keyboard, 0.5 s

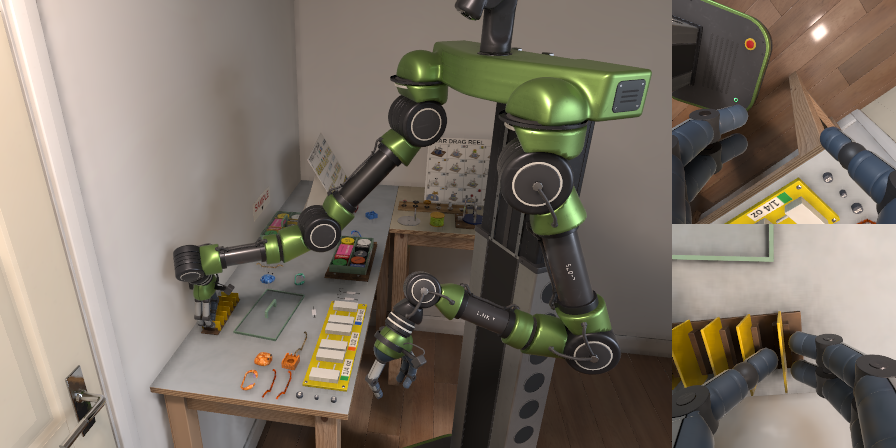R -365 854 1191, 0 100 0, -18 0 -98, 8, tips 0 -13 145, 12 12 147, -12 12 147. L 115 796 862, 0 100 0, -83 0 -56, 52, tips 0 35 145, 12 -34 147, -12 -34 147. Base. Camera 893, 0 42 91, 100 1 0

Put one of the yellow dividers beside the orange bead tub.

R> x8 thumb 0 4 0 index 0 -5 0 middle 0 -5 0
